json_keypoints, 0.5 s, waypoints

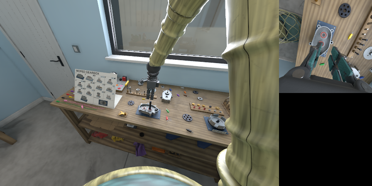R 664 -161 164, -1 2 -100, 93 -36 -1, 31. Base. Camera 135 -11 618, 78 -10 -62, -13 -99 0
{"arm": {"points": [664.4, -163.5, 283.5, 639.9, -152.2, 163.9, 687.5, -170.4, 163.3]}, "base": [0.0, 0.0, 0.000]}

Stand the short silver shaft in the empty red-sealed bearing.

{"arm": {"points": [828.9, -71.8, 288.3, 805.0, -61.5, 168.4, 852.5, -80.2, 168.2]}, "base": [0.1, 0.0, 0.000]}
